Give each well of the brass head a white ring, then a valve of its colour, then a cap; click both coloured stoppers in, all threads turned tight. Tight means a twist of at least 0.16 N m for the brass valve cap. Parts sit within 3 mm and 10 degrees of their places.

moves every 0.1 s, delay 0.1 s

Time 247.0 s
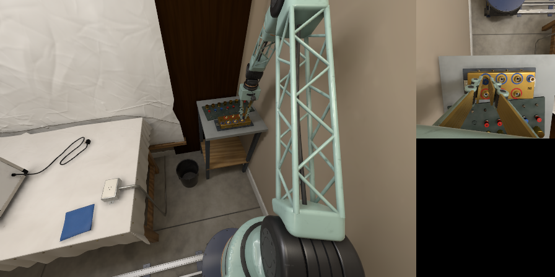C550 R567690465500600501400500496018e560514391

R500505500
R500508501
R500509501
R500506500
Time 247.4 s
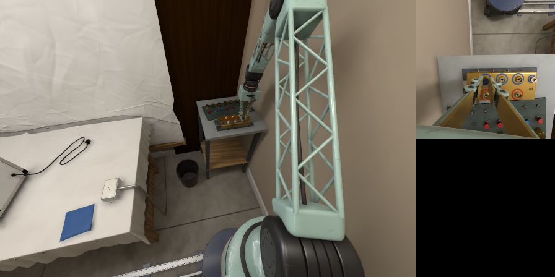C550 R567693465500600500400500496018e560516392

hold
hold
R500501500500500500513
hold
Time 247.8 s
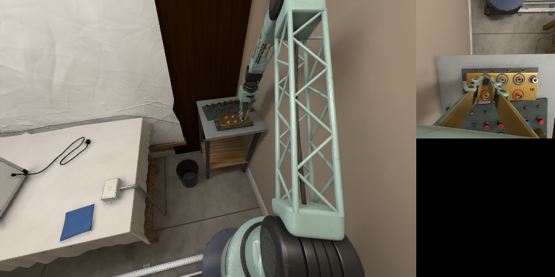C550 R567693466500600501400500496018e560516392

hold
hold
hold
hold
R500494499
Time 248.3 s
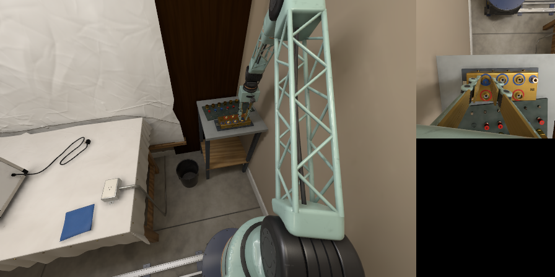C550 R567694466500600501400500496031e560516392

R500488501
R498487509
R496493520
R493500533
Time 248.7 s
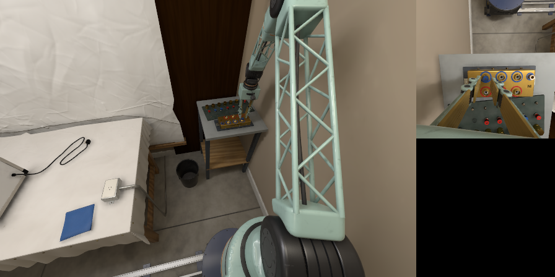C550 R566689469500600501400500496031e559515392

R491504544
R489507549
R489508549
R490507549
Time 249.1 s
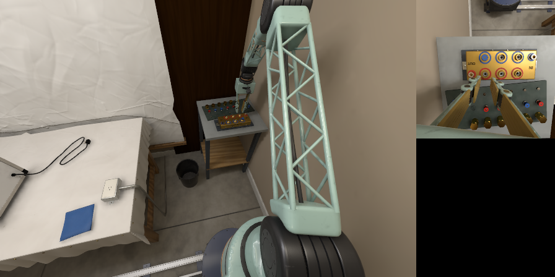C550 R562691489500600499400500496031e556530400

R490509549
R490509548
R491509545
R493510537
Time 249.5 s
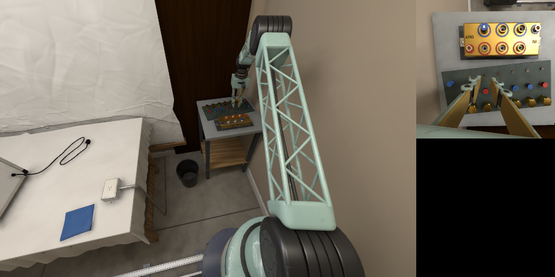C550 R557694509500600498400500496031e554551408

R495511527
R498512515
R500511506
R500506501
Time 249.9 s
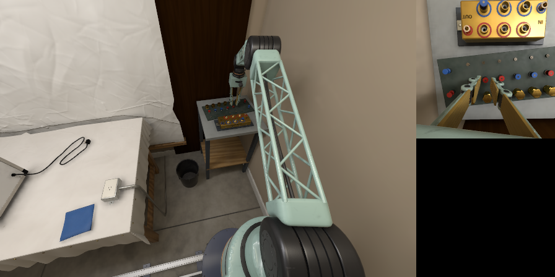C550 R556699517500600499400500496031e553562412

hold
hold
hold
R501507500
